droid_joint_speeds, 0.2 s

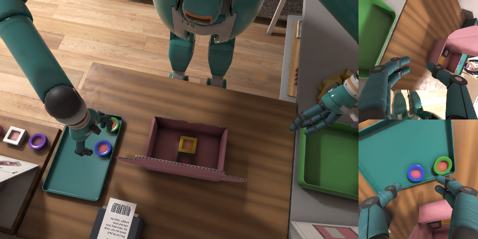R joints 100 67 -89 90 -83 73 61, 540 -263 89, 0 1 -100, -95 31 0, 70, tips 0 -44 145, 12 43 146, -12 43 147. L joints 33 60 11 118 -97 94 -32, 457 298 172, 31 -43 -85, 28 -81 52, 34, tips 0 26 146, 12 -25 146, -12 -24 147. Torso joints 443. Base. Camera 751 19 817, -39 -6 -92, -14 99 -1

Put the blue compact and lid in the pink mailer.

[-0.07, -0.05, 0.00, -0.15, 0.01, -0.02, -0.82, 0.44, 0.000, 0.000, 0.000, 0.000, 0.000, 0.000, 0.000, 0.000, 0.000, -0.01, -0.01, 0.00, 0.00, -0.01, 0.00, -0.01, 0.73, 0.000, 0.000, 0.000, 0.000, 0.000, 0.000, 0.000, 0.000, 0.000, 0.002, 0.000, 0.000, 0.00]
